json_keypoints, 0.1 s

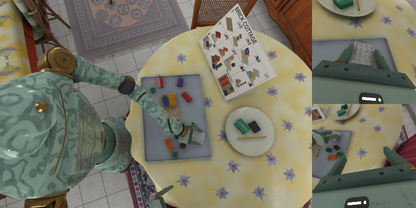R 465 -297 166, 72 26 -64, 34 -94 0, 110. L 624 -22 43, 75 -25 -61, -31 -95 2, 63. Base. Camera 384 -83 1039, 2 25 -97, 100 -6 1
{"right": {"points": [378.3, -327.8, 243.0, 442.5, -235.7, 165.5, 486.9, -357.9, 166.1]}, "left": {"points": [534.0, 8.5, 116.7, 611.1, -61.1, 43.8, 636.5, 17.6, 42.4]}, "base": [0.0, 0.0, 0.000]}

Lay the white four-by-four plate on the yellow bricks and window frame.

{"right": {"points": [377.9, -327.4, 242.9, 442.2, -235.2, 165.5, 486.6, -357.4, 166.0]}, "left": {"points": [516.4, 29.0, 147.5, 599.0, -30.8, 74.5, 617.0, 39.7, 73.4]}, "base": [-0.1, 0.0, 0.000]}
